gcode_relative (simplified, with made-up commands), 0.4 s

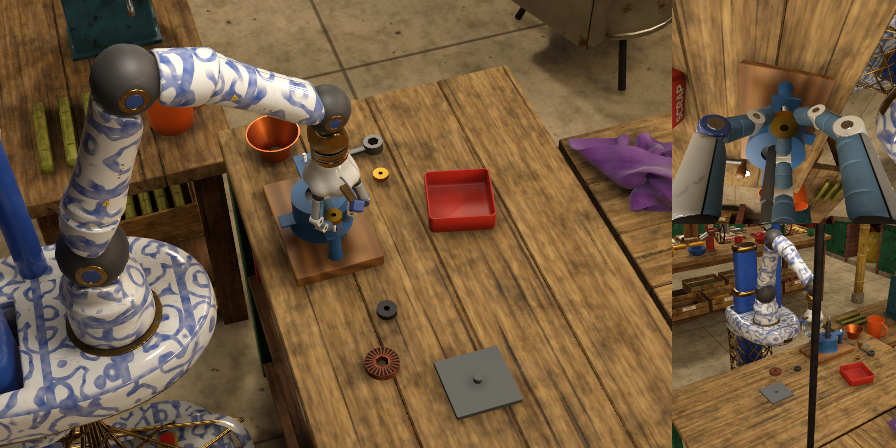R 453 38 929, 0 5 -100, -95 32 1, 23, tips 0 -20 145, 17 10 146, -17 9 145. Base. Camera 179 -1192 2295, 15 66 -74, 96 -27 -5

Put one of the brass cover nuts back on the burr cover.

G91 G1 X0.2 Y0.9 Z-8.3 A0.0 B0.0 C0.0 S7.9
